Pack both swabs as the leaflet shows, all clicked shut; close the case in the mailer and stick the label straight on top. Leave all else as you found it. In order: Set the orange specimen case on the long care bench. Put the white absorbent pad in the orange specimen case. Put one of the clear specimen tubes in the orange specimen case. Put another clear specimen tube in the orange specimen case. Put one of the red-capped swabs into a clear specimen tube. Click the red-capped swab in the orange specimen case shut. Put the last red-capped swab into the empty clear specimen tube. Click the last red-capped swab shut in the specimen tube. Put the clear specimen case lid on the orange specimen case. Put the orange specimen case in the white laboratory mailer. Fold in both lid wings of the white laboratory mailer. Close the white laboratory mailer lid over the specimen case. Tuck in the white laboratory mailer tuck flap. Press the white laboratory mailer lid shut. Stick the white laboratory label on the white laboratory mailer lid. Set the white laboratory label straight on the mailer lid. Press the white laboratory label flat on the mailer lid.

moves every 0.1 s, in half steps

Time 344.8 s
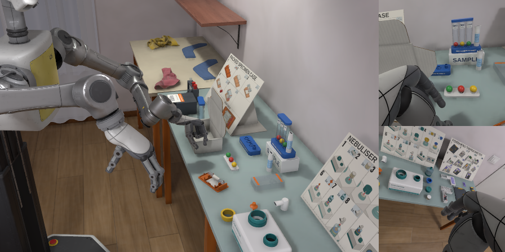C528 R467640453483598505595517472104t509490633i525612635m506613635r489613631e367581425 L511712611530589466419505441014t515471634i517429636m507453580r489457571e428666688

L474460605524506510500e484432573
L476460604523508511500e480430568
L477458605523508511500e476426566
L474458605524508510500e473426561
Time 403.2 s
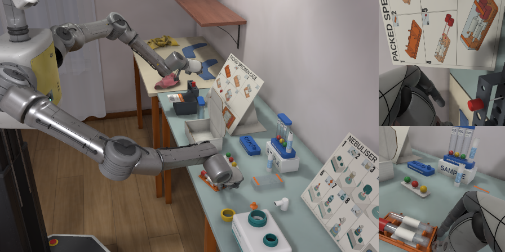C528 R533730560477591535584500555002t516538635i517564636m507547581r489544572e449654492 L505697769494558582400500492016t515472634i516427635m507453580r489456571e408619721

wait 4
L499496496
hold
hold
hold
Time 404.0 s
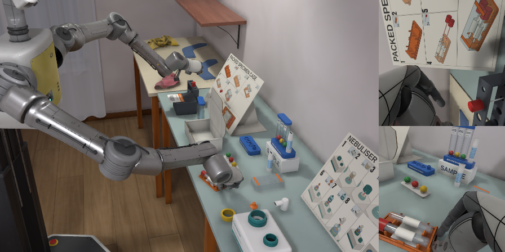C528 R533730560477591535584500555002t516538635i517564636m507547581r489544572e449654492 L505697769494558581400500492016t515472634i516427635m507453580r489456571e408619721

L499504498
L499514498
L499528498
L497538500
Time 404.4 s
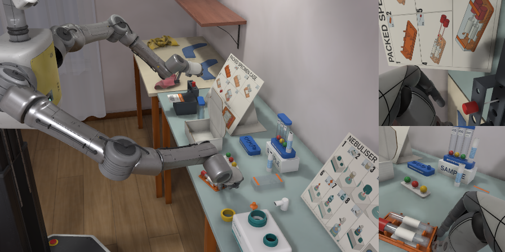C528 R533730560477591535584500555002t516538635i517564636m507547581r489544572e449654492 L505701769494558581400500492016t515472634i516427635m507453580r489456571e409622721

L497542500
L499540498
L498534497
L498524497
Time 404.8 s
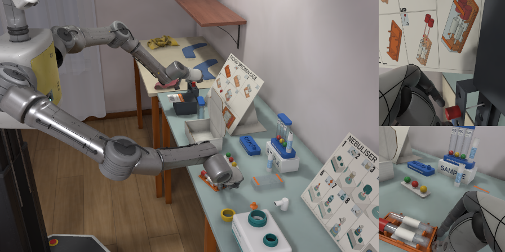C528 R533730560477591535584500555002t516538635i517564636m507547581r489544572e449654492 L505710769494558581400500492016t515472634i516427635m507453580r489456571e411628719

L496516498
L496508498
L499502498
L499498498
